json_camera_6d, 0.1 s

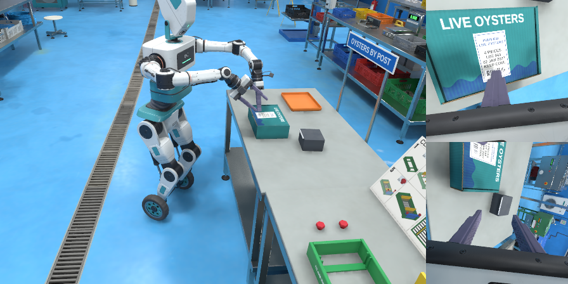R 247 -203 1741, 75 53 40, 65 -67 -35, 70. L 274 -193 1966, 9 98 20, 6 20 -98, 0. Base. Camera 972, 2 -85 -52
{"right": {"position": [0.247, -0.203, 1.741], "rotation": [-0.087, -0.522, 0.848, 0.655, -0.672, -0.347], "gripper": 0.070}, "left": {"position": [0.274, -0.193, 1.966], "rotation": [0.994, -0.102, 0.042, 0.062, 0.197, -0.979], "gripper": 0.000}, "base": [0.000, 0.000, 0.000]}

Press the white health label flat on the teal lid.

{"right": {"position": [0.247, -0.203, 1.741], "rotation": [-0.087, -0.522, 0.848, 0.654, -0.673, -0.347], "gripper": 0.070}, "left": {"position": [0.273, -0.235, 1.980], "rotation": [0.994, -0.102, 0.042, 0.061, 0.196, -0.979], "gripper": 0.038}, "base": [0.000, 0.000, 0.000]}
